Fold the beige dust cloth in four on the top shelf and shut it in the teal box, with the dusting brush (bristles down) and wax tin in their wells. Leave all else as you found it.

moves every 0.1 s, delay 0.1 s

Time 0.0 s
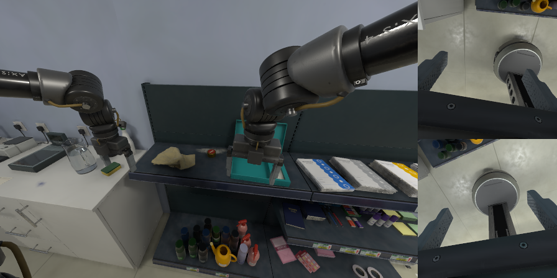C530 R530576325500600500596500473110e564481269 L416590351500600500596500472110e382502301 E516530

hold
R500497500 L500497500
R500491500e500491500 L500491500e500491500
R500483500e500482500 L500483500e500482500
R501476499e500477499 L501476499e500477500
R501473499e500477498 L501473499e501476499
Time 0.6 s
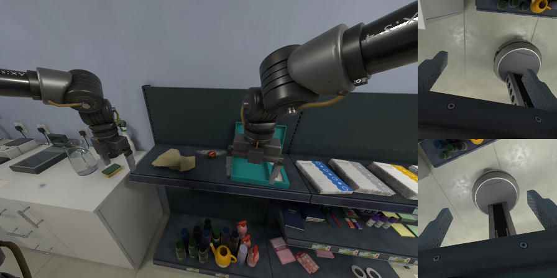C530 R530576325500600500596500473110e564481269 L416589351500600500596500473110e382502300 E516530

R500474500e500477498 L500474499e501477499
R500478500e500479500 L500478500e500478500
R500480500e500479501 L500480500e500479500
R500480500e500479501 L500480500e500479501
R500484500e500480502 L500483500e499481502
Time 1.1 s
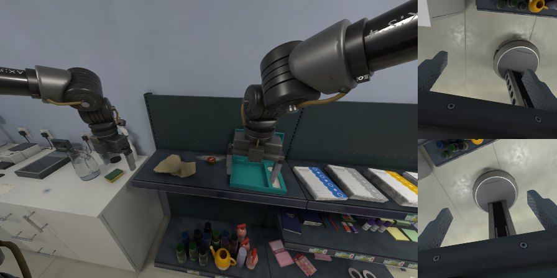C530 R530575325500600500596500473110e564481269 L416589351500600500596500472110e383502300 E516530

R500491499e500487503 L500490500e499488502
hold
hold
hold
hold
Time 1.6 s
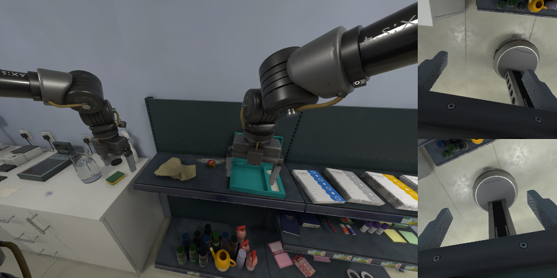C530 R530577324500600500596500473110e564481269 L416590351500600500596500472110e382502301 E516530

hold
L500499499
L498499499
L495499499501499499500
L491498499
